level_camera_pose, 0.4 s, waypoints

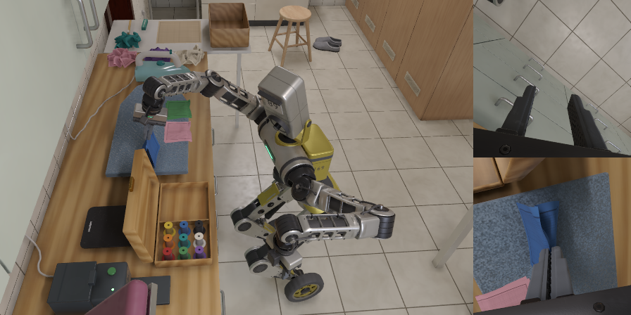R -298 947 1063, -24 97 -4, -97 -24 -7, 2. L 157 1064 606, 0 100 0, 53 0 -85, 40. Base. Camera 1128, 2 70 71, 100 -3 0
R426737516476597496403476493002 L539766401500600500553500415040 B500500500

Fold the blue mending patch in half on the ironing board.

R424733516469595497405469492000
